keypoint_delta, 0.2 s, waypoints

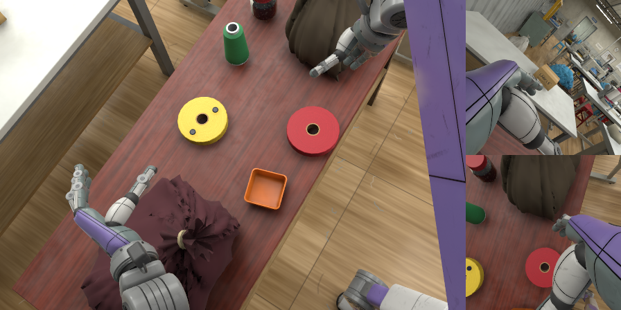R 97 714 439, -65 69 -30, 43 67 60, 96, tips 15 -36 107, 21 130 107, 4 130 108, -13 131 104. L -251 616 214, 8 25 96, 100 -8 -6, 96, tips 15 12 123, 21 -106 124, 4 -106 125, -13 -107 122. Camera 941, -10 93 36, 99 11 0

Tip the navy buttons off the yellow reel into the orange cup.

R497508503505479482472486493t500500500i500500501r500499500 L500500500
